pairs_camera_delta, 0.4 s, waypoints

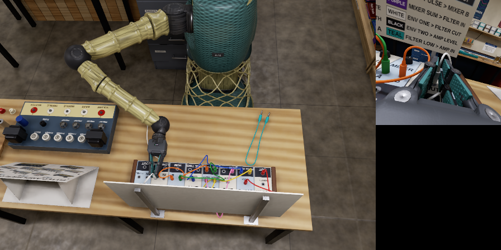R -146 205 1293, -8 89 -45, -99 -3 10, 12. Base. Camera 2160, -7 -46 -88

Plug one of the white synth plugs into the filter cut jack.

position x=+1 y=+7 z=+16 rotation rx=+0.9 ry=+0.0 rz=-0.1 grip=-12 | base forward=+0 left=+0 turn_left=+0.0
